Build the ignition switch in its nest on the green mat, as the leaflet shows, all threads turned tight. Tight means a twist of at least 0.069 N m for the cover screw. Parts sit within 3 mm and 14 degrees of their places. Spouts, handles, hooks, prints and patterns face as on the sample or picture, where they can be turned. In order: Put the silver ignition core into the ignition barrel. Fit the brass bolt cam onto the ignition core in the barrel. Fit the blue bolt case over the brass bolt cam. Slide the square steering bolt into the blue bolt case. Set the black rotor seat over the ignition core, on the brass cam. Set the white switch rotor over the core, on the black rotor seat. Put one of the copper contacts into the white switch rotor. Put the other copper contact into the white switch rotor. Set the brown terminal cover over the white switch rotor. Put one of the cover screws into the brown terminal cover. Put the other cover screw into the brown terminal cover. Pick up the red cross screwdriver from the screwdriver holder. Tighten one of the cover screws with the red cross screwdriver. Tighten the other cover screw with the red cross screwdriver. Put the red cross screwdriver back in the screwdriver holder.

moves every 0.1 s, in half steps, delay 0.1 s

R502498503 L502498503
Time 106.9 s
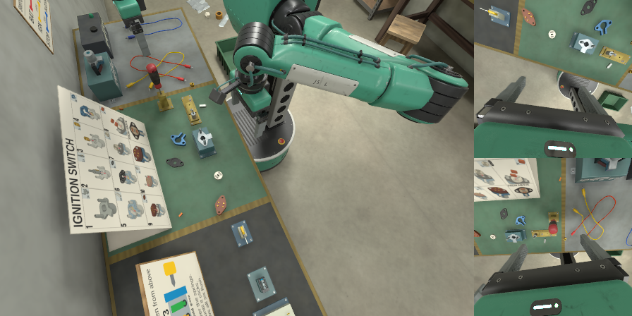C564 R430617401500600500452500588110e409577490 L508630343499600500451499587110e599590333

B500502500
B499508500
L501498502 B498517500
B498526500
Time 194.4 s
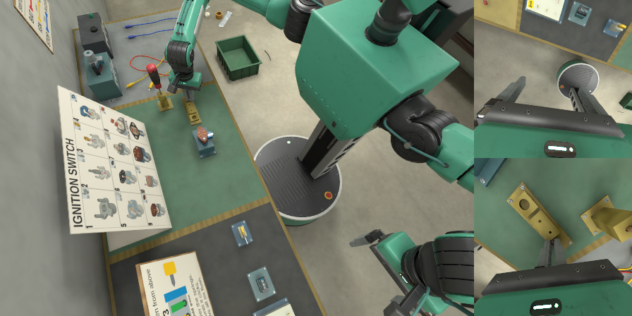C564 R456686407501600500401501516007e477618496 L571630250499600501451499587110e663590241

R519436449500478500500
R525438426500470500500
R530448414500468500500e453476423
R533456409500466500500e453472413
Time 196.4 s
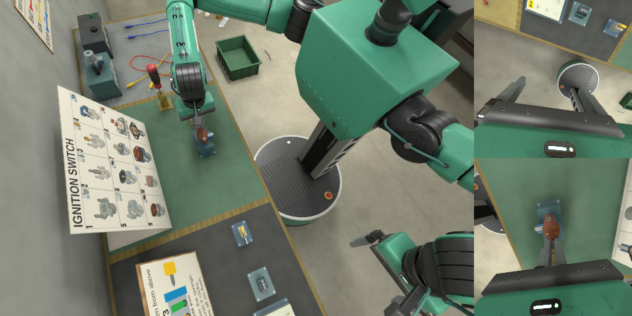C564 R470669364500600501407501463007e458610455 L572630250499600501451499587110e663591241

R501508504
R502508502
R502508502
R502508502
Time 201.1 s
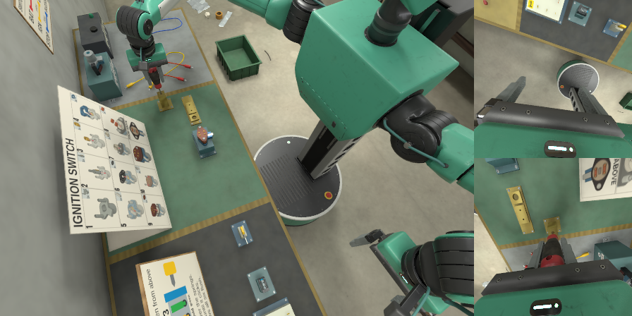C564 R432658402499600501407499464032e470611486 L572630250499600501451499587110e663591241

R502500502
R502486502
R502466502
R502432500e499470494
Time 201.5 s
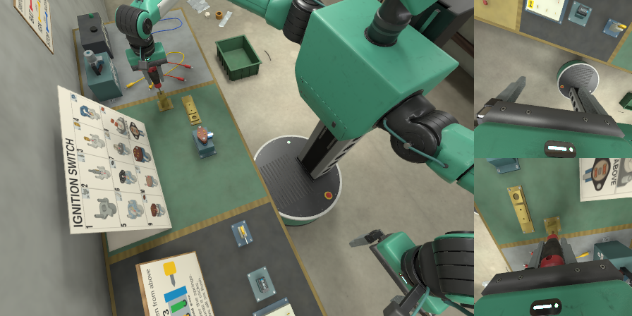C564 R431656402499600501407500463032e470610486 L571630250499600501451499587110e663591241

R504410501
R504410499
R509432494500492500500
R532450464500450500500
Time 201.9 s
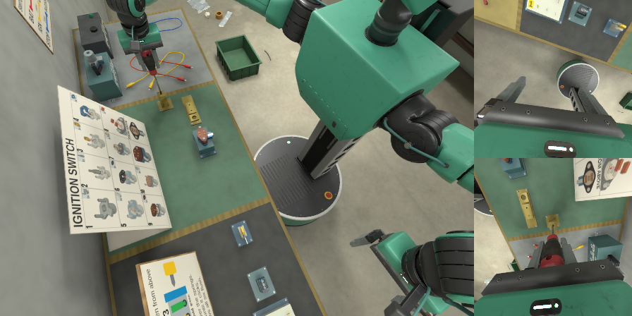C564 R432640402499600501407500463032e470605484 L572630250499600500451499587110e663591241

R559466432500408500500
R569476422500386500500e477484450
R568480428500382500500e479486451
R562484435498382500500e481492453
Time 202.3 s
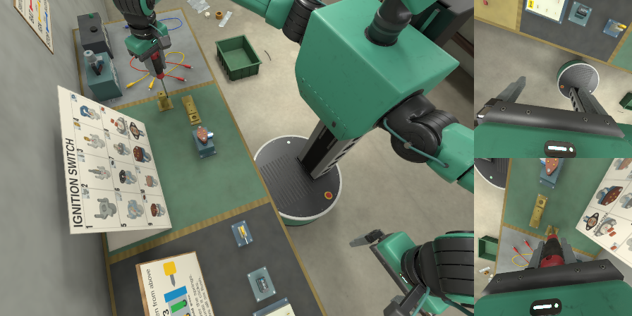C564 R443633389499600501450500413032e467601477 L571630250499600501451499587110e663590241

R560490435500382498500e478498447
R560490435500386498500e479496443
R560492435500388500500e480496437
R562494435500390500500e481502435
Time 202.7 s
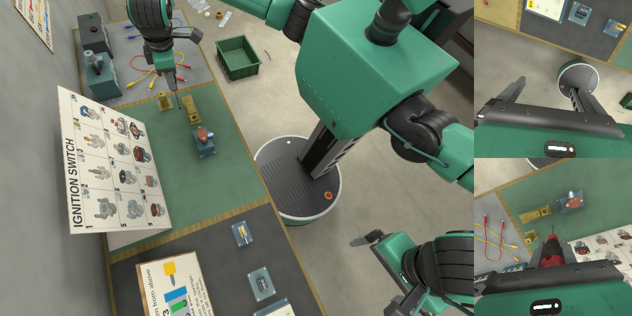C564 R456631375500600500532500405032e463600466 L571630250499600500451499587110e663590241

R562498437500390500500e482504429
R558502438500392500500e486500430
R555506442500398500500
R549514449500420500500
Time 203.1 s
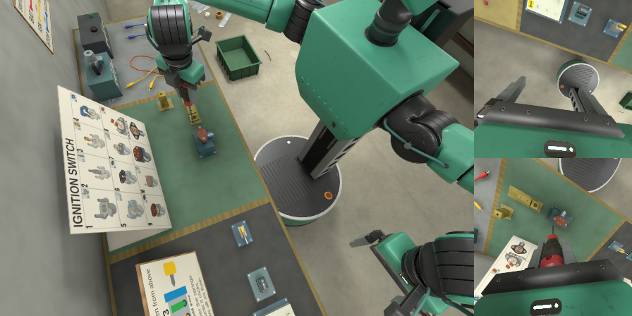C564 R468632361500600500590500457032e459600451 L572630250499600501451499587110e663591241

R541520459500444500500
R525524477500470500500
R509520494500490500500
R502510502
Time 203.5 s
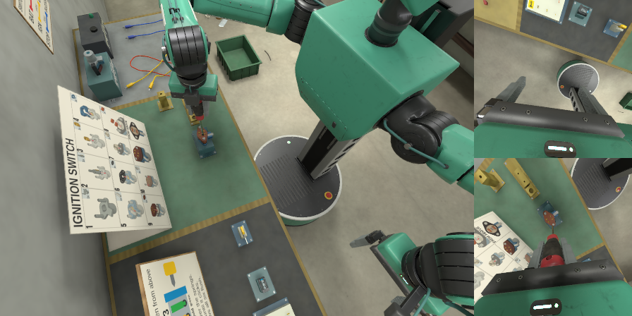C564 R475636353500600501600500492032e457602441 L572630250499600501451499587110e663591241

hold
R502498502
hold
hold
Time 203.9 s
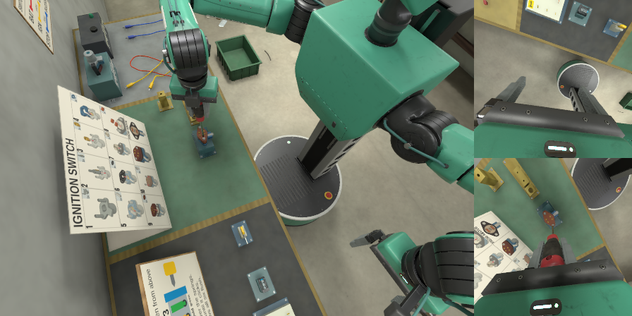C564 R475637353500600501600500492032e457603441 L572630250499600501451499587110e663591241

hold
R499498506
hold
hold
hold
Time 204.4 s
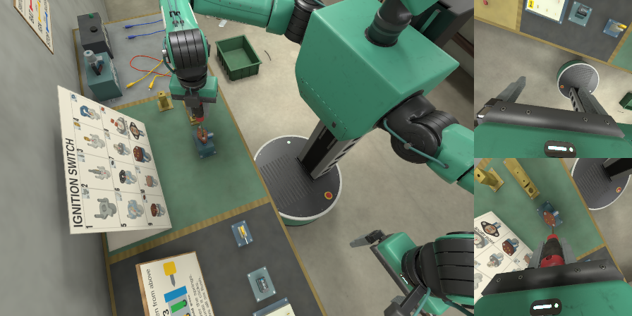C564 R475638353500600501600500491032e457603441 L572630250499600501451499587110e663591241

R504502503
R504506503
R502512502
R502516502500506500500
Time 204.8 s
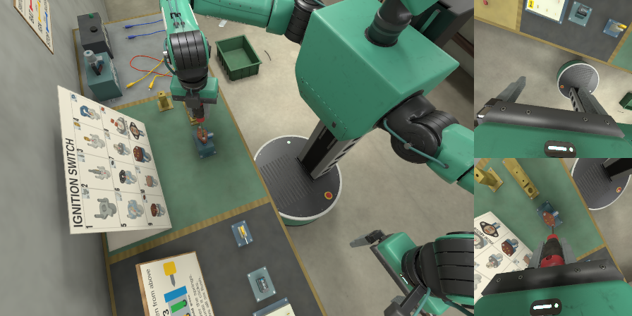C564 R475639353500600501600500491032e457604441 L572630250499600501451499587110e663591241

R502510502500546500500e499498504
R501504504500588500500e502488502
R499504504500610500500
R499504504500614498500e504484503
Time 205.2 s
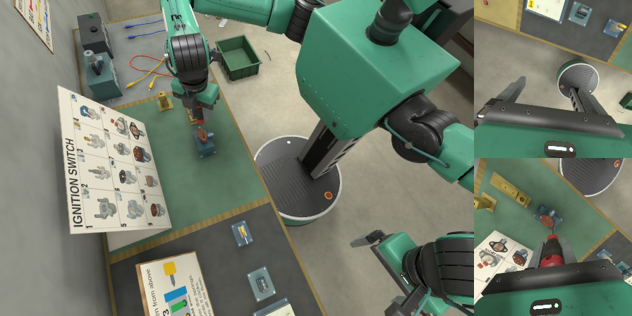C564 R475640353500600500587500452032e457603442 L572630250499600501451499587110e663590241

R499504504500614498500
R501504504500614500500
R501504504502616500500e502486500
R501504504502616498500
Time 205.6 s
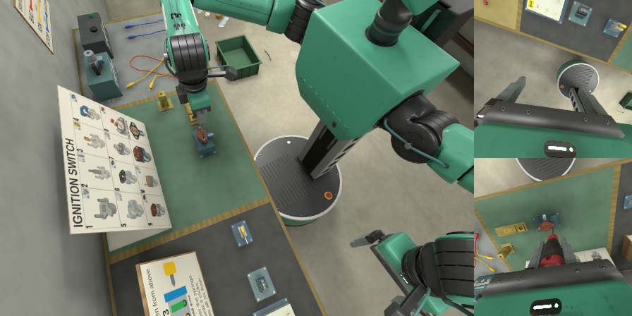C564 R475640353500600500523500403032e458600443 L572630250499600501451499587110e663590241

R501504504502614498500e504480501
R501504504502614500500
R501504504500616500500e506478501
R501504504500608498500
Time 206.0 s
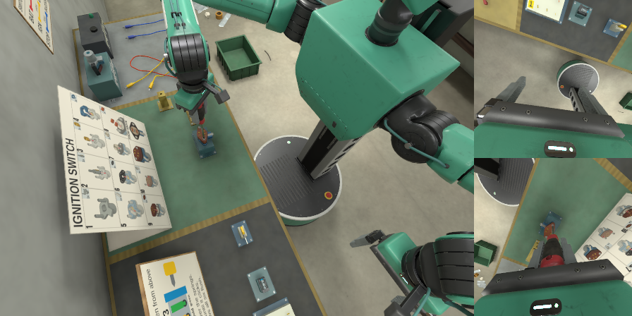C564 R475640353500600500435500424032e459595443 L572630250499600501451499587110e663590241

R501504504500582498500
R501504504502556498500
R501504504502542498500
R501504504500540500500
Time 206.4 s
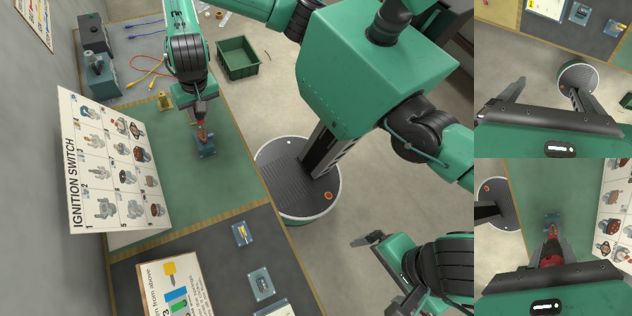C564 R475640353500600500409500459032e459593444 L572630250499600501451499587110e663590241

R501498504500492500500
hold
R500498502
hold
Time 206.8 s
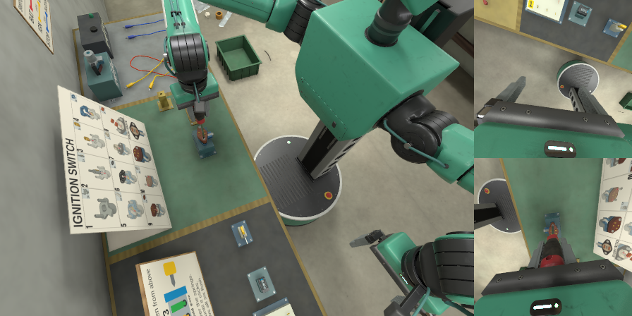C564 R475640353500600500409500459032e459594444 L571630250499600501451499587110e663591241

R502498502
hold
R502500502
R502504502500508500500
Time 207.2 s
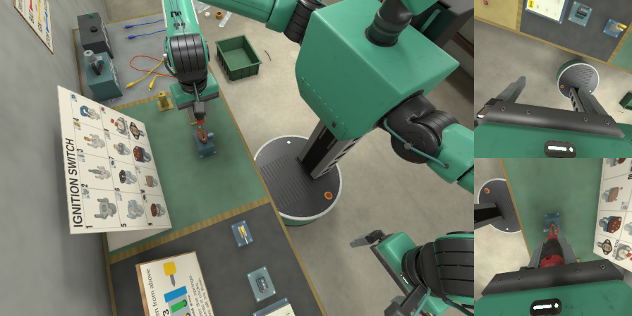C564 R475640353500600500409500459032e459593443 L572630250499600501451499587110e663591241

R502504502500542500500e502492500
R499504504500568500500
R499504504500552500500
hold
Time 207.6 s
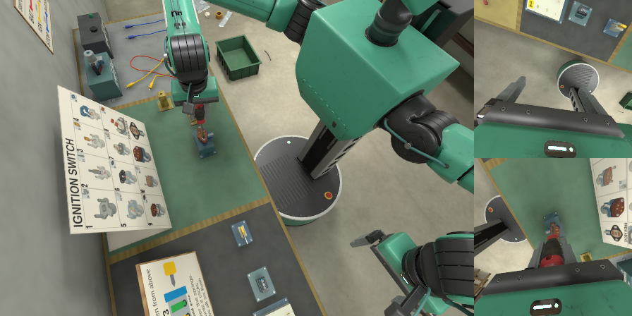C564 R475640353500600500401500489032e460592444 L572630250499600501451499587110e663591241

hold
R502504502500508500500
R502504502500546500500
R499504504500588500500e504486501
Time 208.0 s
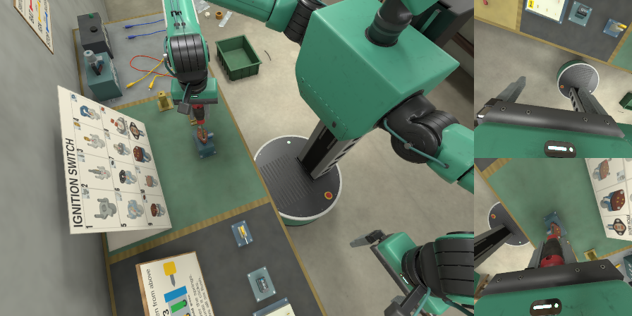C564 R475640353500600500400500498032e460592444 L572630250499600501451499587110e663590241

R499504504498608500500
R499504504498614500500e508478502
R501504504500612500500
R500504502500612500500e509474498
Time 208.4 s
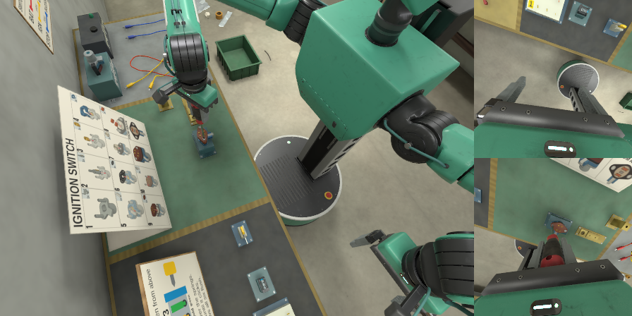C564 R475640353500600500428500569032e461588444 L572630250499600501451499587110e663590241

R500504502500614500500
R499504504500614500500
R499504504500614502500e508478500
R499504504500612502500
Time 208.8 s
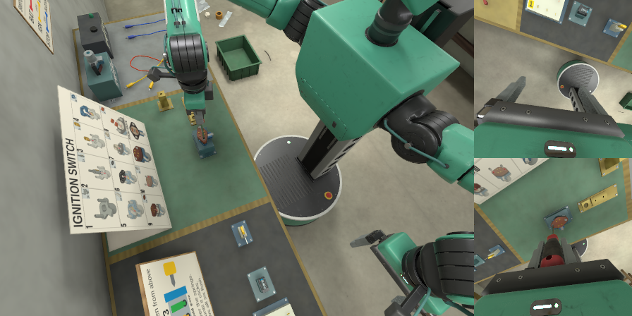C564 R475640353501600500512500599032e463581444 L572630250499600501451499587110e663590241

R499504504500614502500e511472498
R499502504500606500500
R499496504500568502500
R499488504500518502500
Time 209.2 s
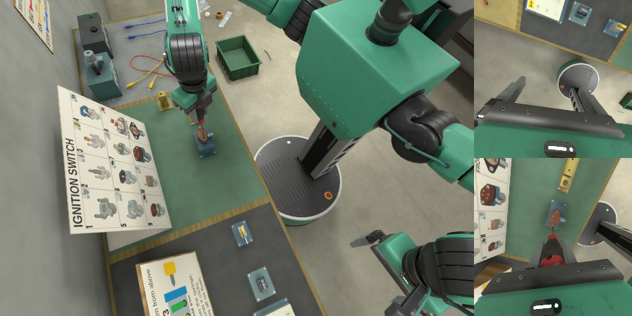C564 R475640353500600500572500569032e465577444 L572630250499600501451499587110e663590241

R500488502500456502500
R502492502500406500500e492518498
R502496502500384500500e490524498
R502496502500378500500
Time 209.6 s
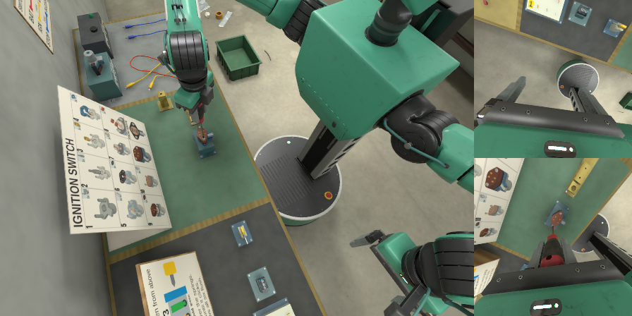C564 R475639353500600500536500593032e465578445 L572630250499600501451499587110e663590241

R501498504500380500500
R501498504500380500500e490526498
R500498502500378500500
R502496500502378500500
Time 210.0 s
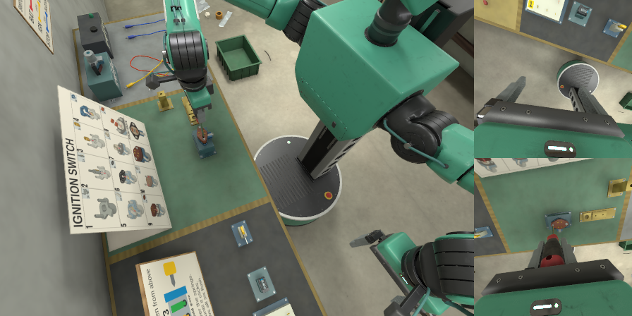C564 R475639353500600500450500586032e462584445 L571630250499600501451499587110e663591241

R502498502502380500500e491524494
R502498502500378502500
R502498502500376500500e492522498
R501498504500378500500
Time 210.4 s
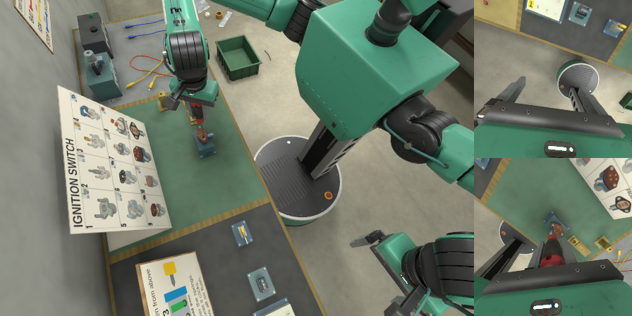C564 R475639353500600500401500515032e460590444 L572630250499600501451499587110e663591241

R500498502500378500500e494520499
R502498502500376500500
R502498502500378502500
R502498502500378502500e495520495
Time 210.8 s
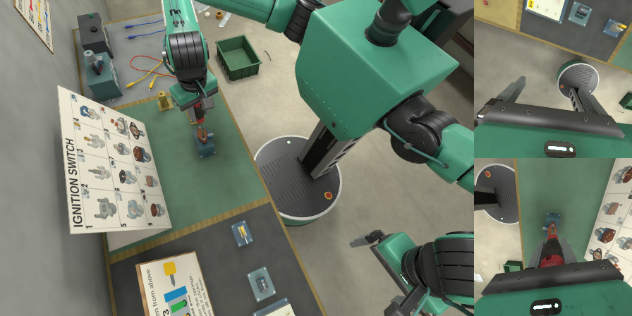C564 R475639353500600500427500432032e459594443 L572630250499600501451499587110e663591241

R501498504500378500500
R502496502500378500500
R502498502500378500500e495522495
R502500502500378502500
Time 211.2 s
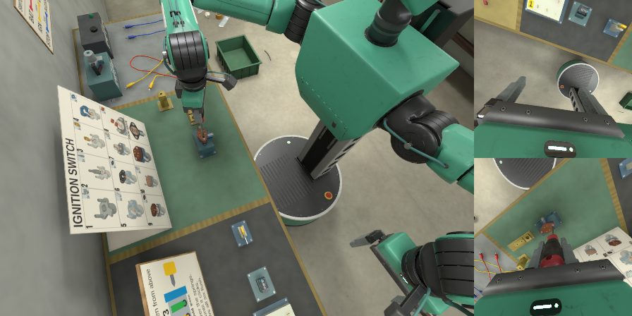C564 R475639353500600500519500402032e458600442 L572630250499600501451499587110e663591241

R502506502500378502500e497518495
R502512502500394500500
R501510504500478500500
R499504504500566500500e502490502
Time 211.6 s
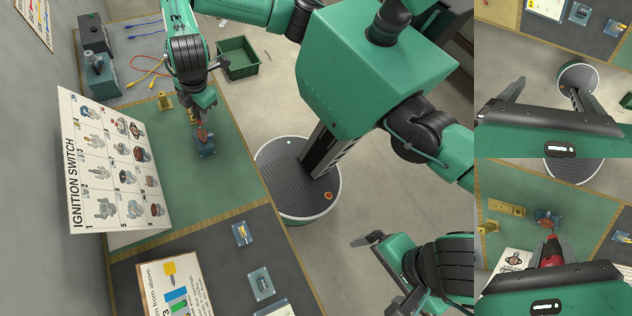C564 R475640353500600500575500434032e457603442 L572630250499600501451499587110e663591241

R499504504500614500500
R500504502500624500500
R502504502500626500500e504482503
R501504504500624500500
